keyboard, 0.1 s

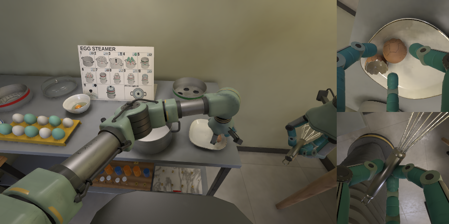R 364 351 219, 0 100 0, 64 0 -77, 9, tips 0 -23 147, 5 4 144, -8 4 144. L 216 522 393, 18 96 21, -54 27 -80, 51, tips 0 34 146, 29 -16 146, -29 -17 146. Base. Head 4 44. Camera 567, 0 70 72, 100 0 0

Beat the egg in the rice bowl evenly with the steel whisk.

R> x9 L> a1 r19 w7 i1 l1
